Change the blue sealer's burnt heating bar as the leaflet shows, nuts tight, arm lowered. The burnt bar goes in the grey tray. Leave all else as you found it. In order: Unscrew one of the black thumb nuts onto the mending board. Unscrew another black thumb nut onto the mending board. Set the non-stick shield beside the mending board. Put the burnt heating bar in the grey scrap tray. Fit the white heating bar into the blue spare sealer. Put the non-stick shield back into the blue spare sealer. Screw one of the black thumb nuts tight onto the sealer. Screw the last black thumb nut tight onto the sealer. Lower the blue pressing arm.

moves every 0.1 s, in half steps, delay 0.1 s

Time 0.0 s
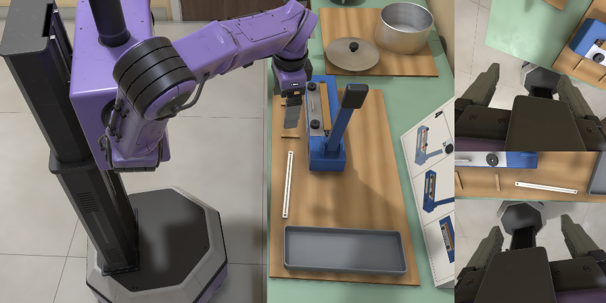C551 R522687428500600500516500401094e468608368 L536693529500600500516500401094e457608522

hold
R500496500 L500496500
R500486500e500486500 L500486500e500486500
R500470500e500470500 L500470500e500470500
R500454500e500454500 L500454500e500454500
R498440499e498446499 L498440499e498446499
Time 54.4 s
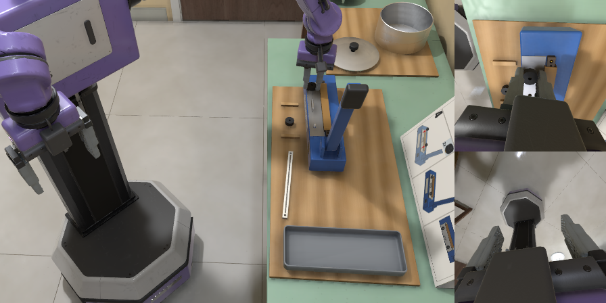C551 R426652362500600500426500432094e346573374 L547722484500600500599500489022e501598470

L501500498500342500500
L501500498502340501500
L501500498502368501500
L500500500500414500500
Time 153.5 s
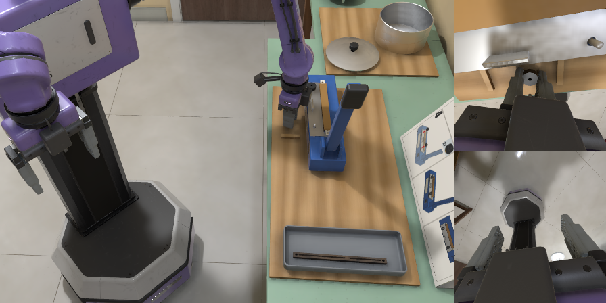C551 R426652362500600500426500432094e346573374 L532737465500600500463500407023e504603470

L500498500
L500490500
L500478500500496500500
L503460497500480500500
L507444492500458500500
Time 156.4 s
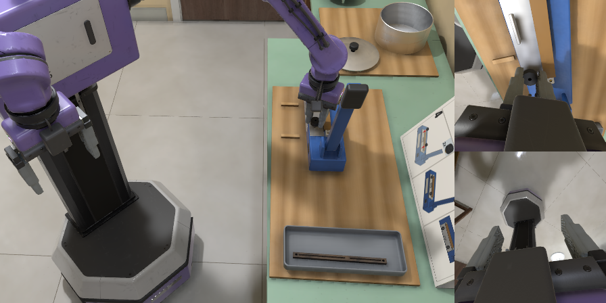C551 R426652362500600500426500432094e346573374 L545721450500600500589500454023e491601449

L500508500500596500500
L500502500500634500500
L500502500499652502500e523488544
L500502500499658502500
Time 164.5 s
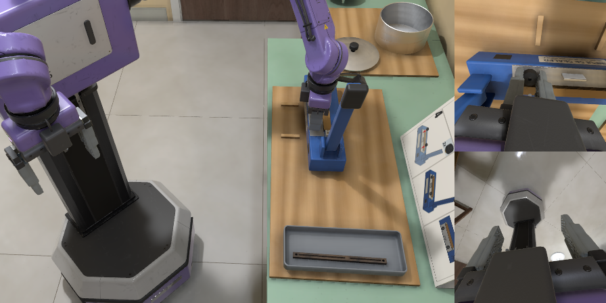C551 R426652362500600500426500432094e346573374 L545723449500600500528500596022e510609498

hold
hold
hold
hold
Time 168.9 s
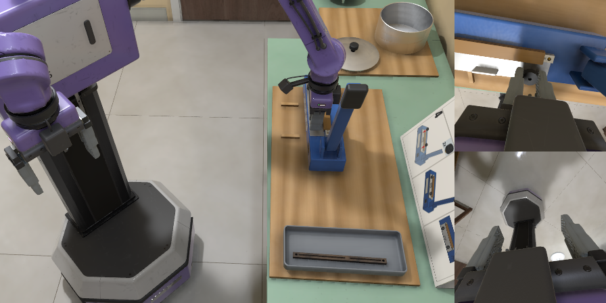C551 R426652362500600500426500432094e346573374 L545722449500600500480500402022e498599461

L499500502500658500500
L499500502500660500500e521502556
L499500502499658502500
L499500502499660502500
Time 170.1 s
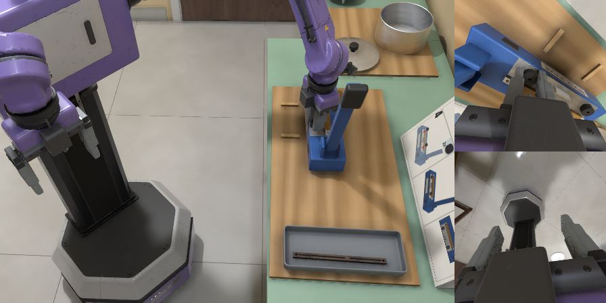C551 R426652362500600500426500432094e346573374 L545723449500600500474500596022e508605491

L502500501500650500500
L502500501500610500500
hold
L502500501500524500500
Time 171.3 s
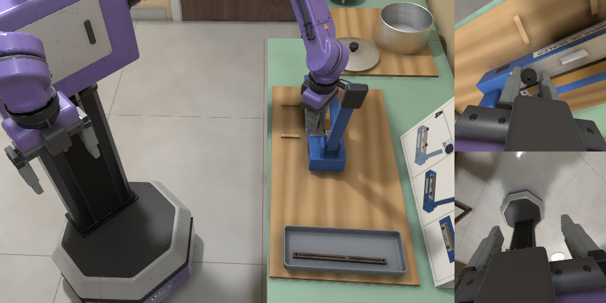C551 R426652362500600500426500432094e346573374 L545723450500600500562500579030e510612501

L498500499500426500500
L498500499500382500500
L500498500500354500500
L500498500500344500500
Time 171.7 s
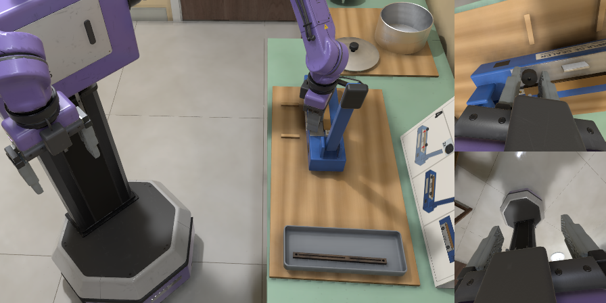C551 R426652362500600500426500432094e346573374 L545723450500600500535500594030e510609498

L500498500500342500500
L500498500500340500500
L500500500500340500500
L502500501500340500500
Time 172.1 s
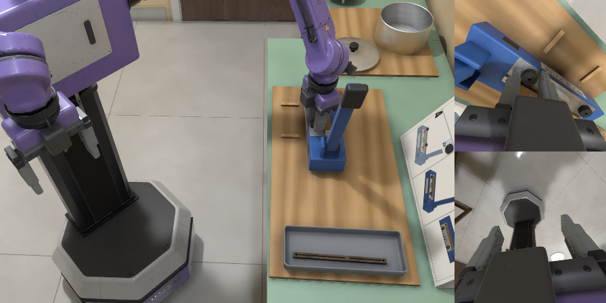C551 R426652362500600500426500432094e346573374 L545723449500600500450500587030e507603488

L502500501500342500500
L500498500500342500500
L500498500502342501500
L500498500502342501500
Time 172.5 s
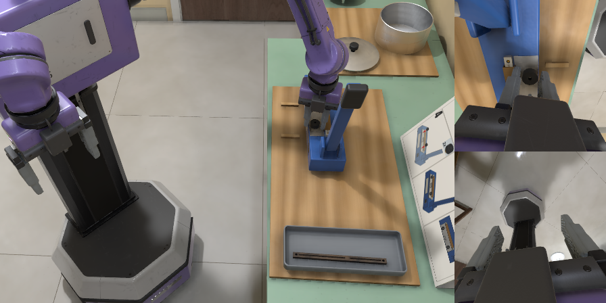C551 R426652362500600500426500432094e346573374 L545723449500600499401500515030e504600477

L500500500502342501500
L500500500500340500500
L500500500500340500500
L500500500500340500500
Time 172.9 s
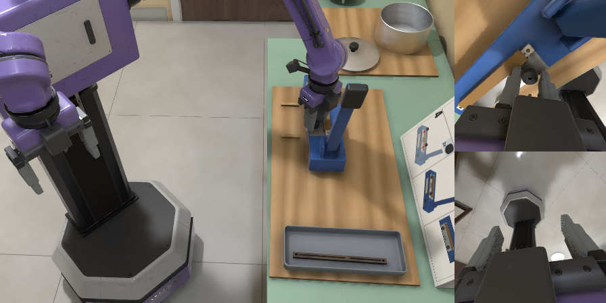C551 R426652362500600500426500432094e346573374 L545722449500600500426500433030e500599467

L500498500500342500500
L500500500500342500500
L500500500500342500500
L500500500500368500469
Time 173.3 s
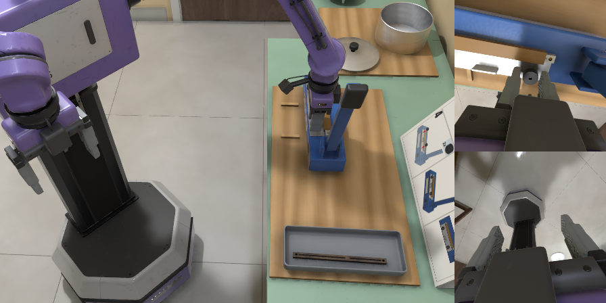C551 R426652362500600500426500432094e346573374 L545722450500600500506500400030e496600458

L500500500500416500500
L500500500500460500500
hold
L500500500500524500500
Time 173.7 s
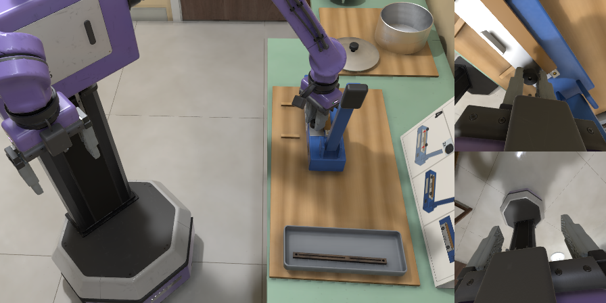C551 R426652362500600500426500432094e346573374 L545722449500600500560500420023e494601453

L500500500500574500500
L500500500500618500500
L500500500500644500500
L500500500500656500500
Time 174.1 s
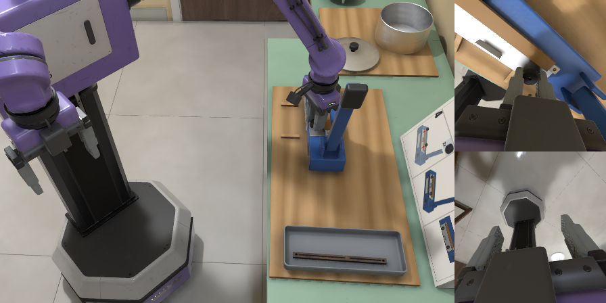C551 R426652362500600500426500432094e346573374 L545722449500600500534500406023e495600455

L500500500500658500500
L500500500500660500500
L500500500500660500500
L499500502499660502500
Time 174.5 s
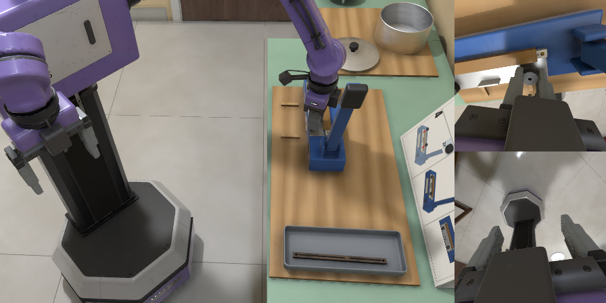C551 R426652362500600500426500432094e346573374 L545722449500600500449500414023e499599464

L499500502499658502500
L499500502499658502500
L499500502499658502500
L500500500499660502500
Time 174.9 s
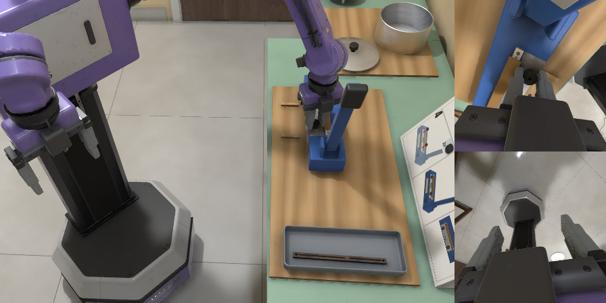C551 R426652362500600500426500432094e346573374 L545723449500600500401500485023e503599474

L500500500499660502500
L500500500499658502500
L500500500499658502500
L500500500499658502500
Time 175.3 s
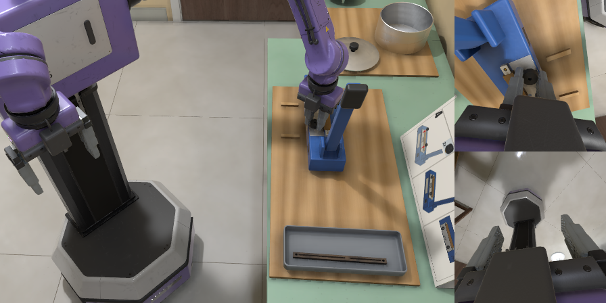C551 R426652362500600500426500432094e346573374 L545723449500600500427500568023e506602484

L500500500500660500500
L500500500500660500500
L500500500500658500500
L500500500499632502500
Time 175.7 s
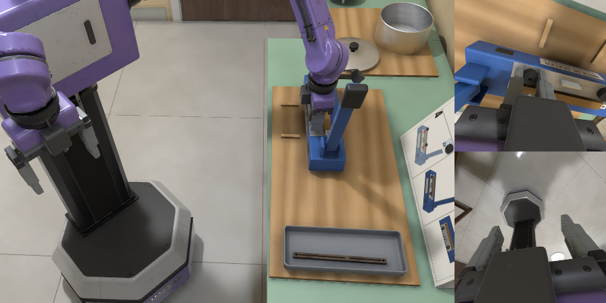C551 R426652362500600500426500432094e346573374 L545723449500600501496499600023e509607495

L500500500499584502500
hold
L500500500498514499500
hold
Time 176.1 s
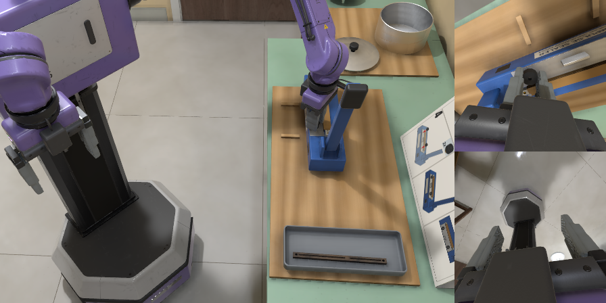C551 R426652362500600500426500432094e346573374 L545723449500600501560500580023e510612501

hold
hold
L500500500500500500510
L500500500499500502508
hold
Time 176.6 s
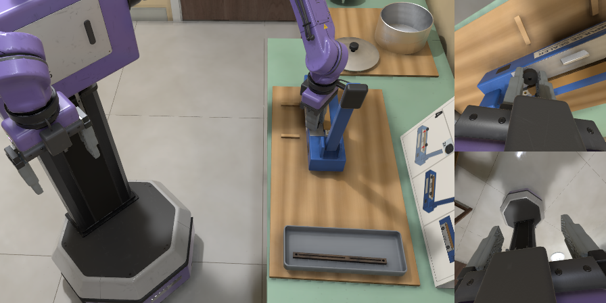C551 R426652362500600500426500432094e346573374 L545723449500600500562499579023e510612502

hold
hold
hold
L500498500500492500500
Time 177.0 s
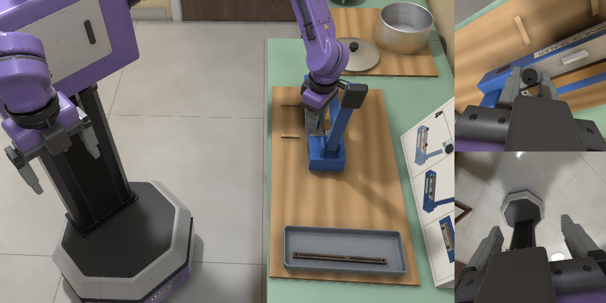C551 R426652362500600500426500432094e346573374 L545723449500600500562500579031e510612502

L500498500500450500500
L500498500500402500500
L500500500501364498500
L500500500501348498500
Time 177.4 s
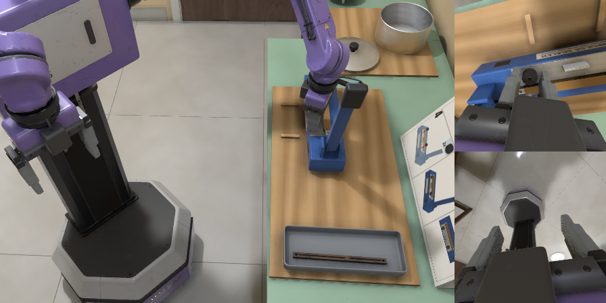C551 R426652362500600500426500432094e346573374 L545723449499600500534500594031e510610500

L500500500501344498500
L500498500500342500500
L500498500500340500500
L500498500500340500500
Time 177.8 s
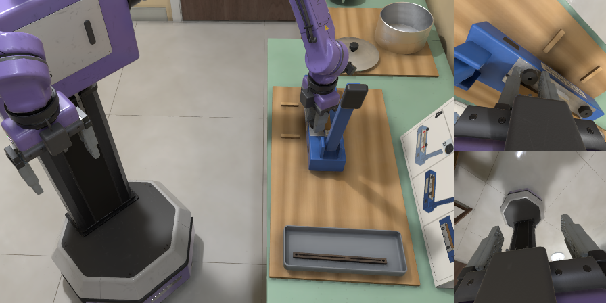C551 R426652362500600500426500432094e346573374 L545723449500600500450500587031e508604489

L502500501500340500500
L500500500500342500500
L500500500500342500500
L500498500500342500500
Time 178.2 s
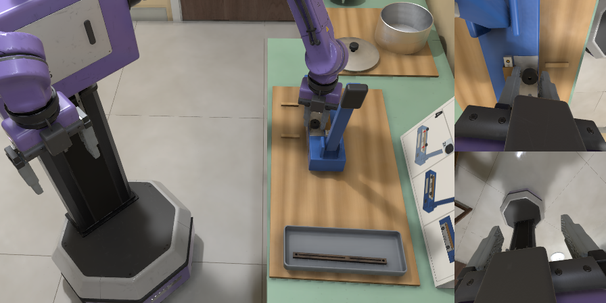C551 R426652362500600500426500432094e346573374 L545723449500600500401500515031e504600478

L500498500500342500500
L500500500500342500500
L500500500500340500500
L500500500500340500500
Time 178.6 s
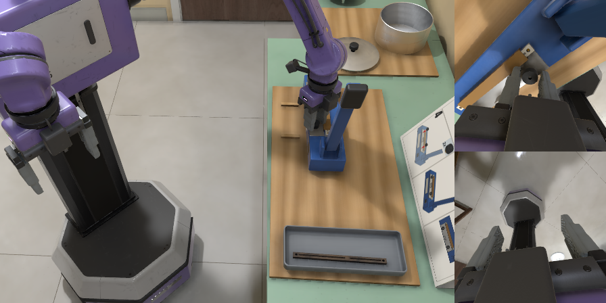C551 R426652362500600500426500432094e346573374 L545722449500600500426500433031e501599468

L500500500500340500500
L500498500500342500500
L500500500500342500500
L500498500500350500469
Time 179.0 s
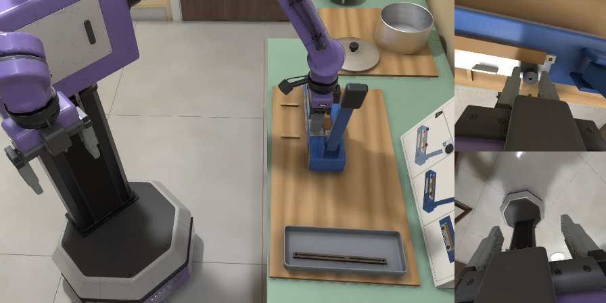C551 R426652362500600500426500432094e346573374 L545722450500600500506500400031e497599459

L501500498500390500500
hold
L500500500500476500500
L500500500500502500500
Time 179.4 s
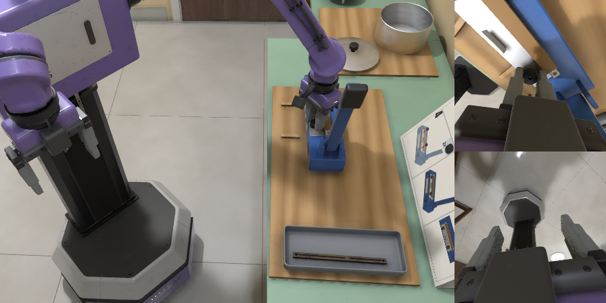C551 R426652362500600500426500432094e346573374 L545722449500600500560500420024e494601453

L500500500500548500500
L500500500500598500500
L500500500500636500500
L500500500500652500500
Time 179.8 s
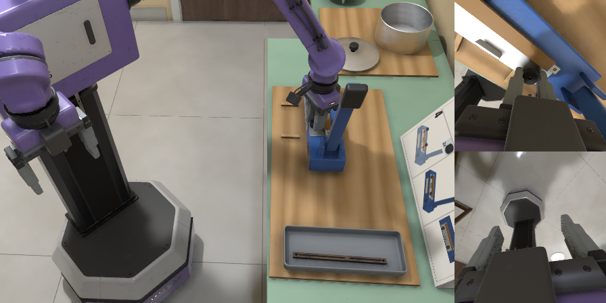C551 R426652362500600500426500432094e346573374 L545722449500600500534500406024e495600454

L500500500500658500500
L500500500499658502500
L500500500499658502500
L500500500499658502500
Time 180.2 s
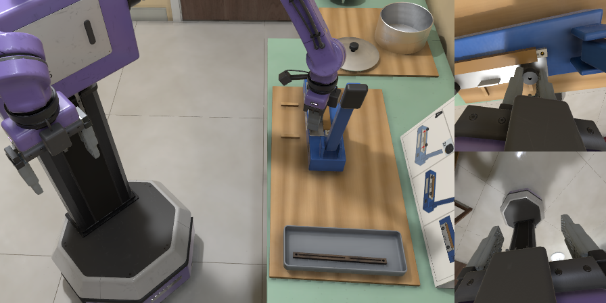C551 R426652362500600500426500432094e346573374 L545722449500600500449500414024e499599463

L500500500500660500500
L500500500500660500500
L500500500499660502500
L500500500499658502500
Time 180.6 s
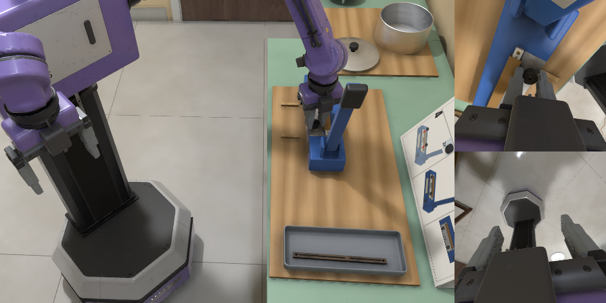C551 R426652362500600500426500432094e346573374 L545722449500600501401500486024e502599472

L500500500499658502500
L500500500499658502500
L500500500499660502500
L500500500499660502500
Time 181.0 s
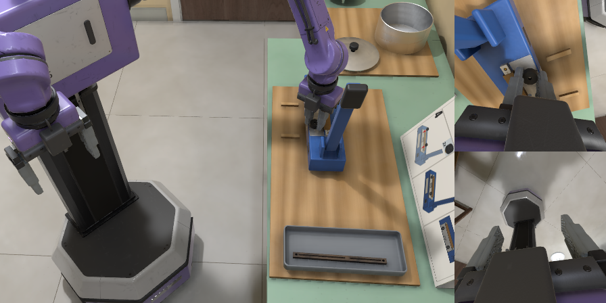C551 R426652362500600500426500432094e346573374 L545723449500600500426500568024e506601483

L500500500499658502500
L500500500499658502500
L500500500500658500500
L500500500500650500500
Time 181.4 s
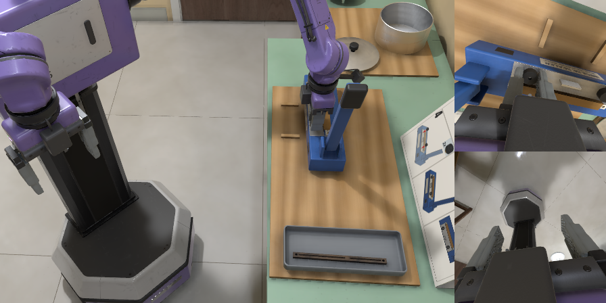C551 R426652362500600500426500432094e346573374 L545723449500600500507500600024e509607495

L500500500500610500500
hold
hold
hold
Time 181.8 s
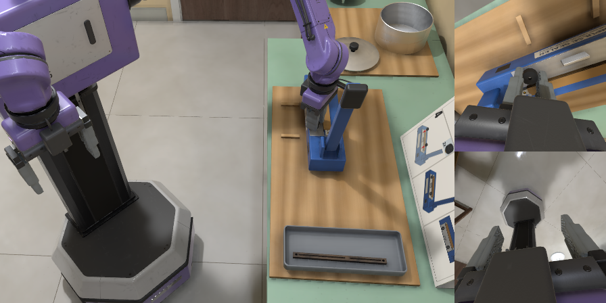C551 R426652362500600500426500432094e346573374 L545723449500600500560500580024e510612501

L500500500500502500500
hold
hold
L500500500500500500510
L500500500500500500507
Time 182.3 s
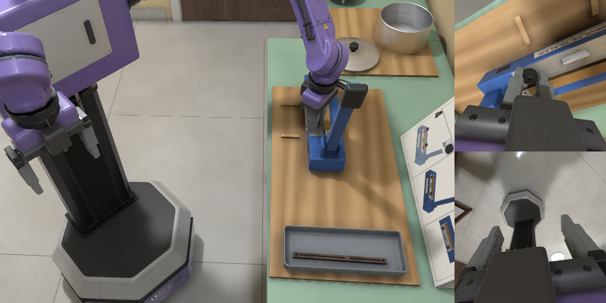C551 R426652362500600500426500432094e346573374 L545723449500600500561500579024e510612502

hold
hold
L500500500500476500500
L500498500500432500500
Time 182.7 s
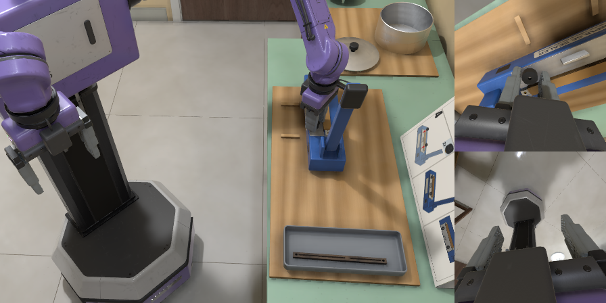C551 R426652362500600500426500432094e346573374 L545723449500600500561500579031e510612502

L500498500500392500500
L500498500500368500500
L500500500500358500500
L500500500500356500500
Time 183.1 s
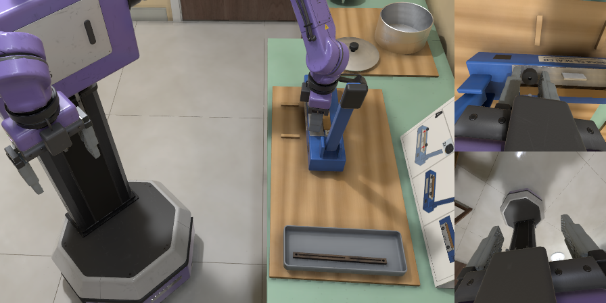C551 R426652362500600500426500432094e346573374 L545723449500600500519500598031e510608497

L500498500500354500500
L500498500501354498500
L500498500501354498500
L500500500500356500500
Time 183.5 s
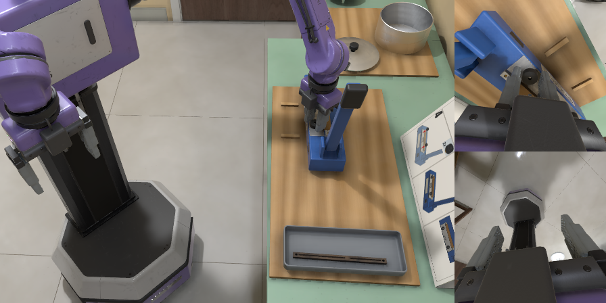C551 R426652362500600500426500432094e346573374 L545723449500600500433500575031e507603487

L500500500500356500500
L500500500500356500500
L502500501500356500500
L500500500500356500500
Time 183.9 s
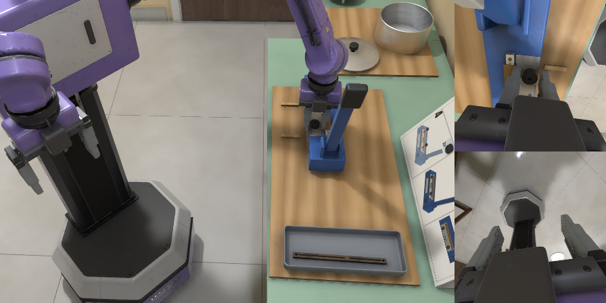C551 R426652362500600500426500432094e346573374 L545723449500600500401500513031e504600477

L500500500500356500500
L500498500500354500500
L500498500500354500500
L500500500500354500500
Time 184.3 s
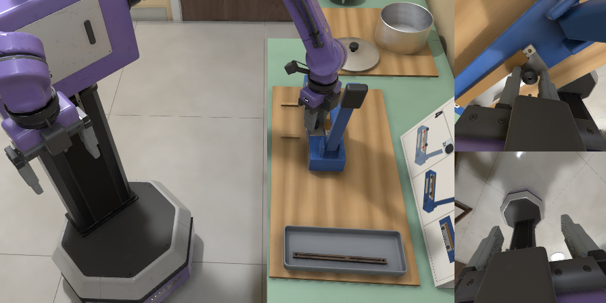C551 R426652362500600500426500432094e346573374 L545722449500600500429500429031e501599468

L500500500500356500500
L500500500500356500500
L500500500500356500500
L500500500500356500500
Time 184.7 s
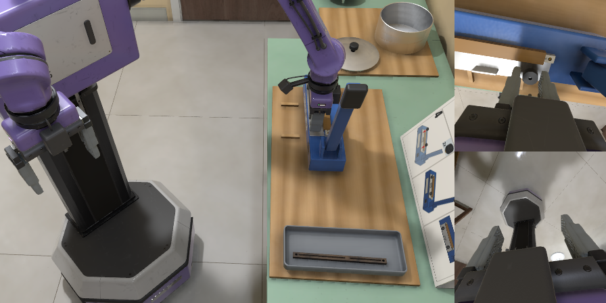C551 R426652362500600500426500432094e346573374 L545723450500600500503500400031e497599459

L500498500500380500469
L500498500500422500500
hold
hold
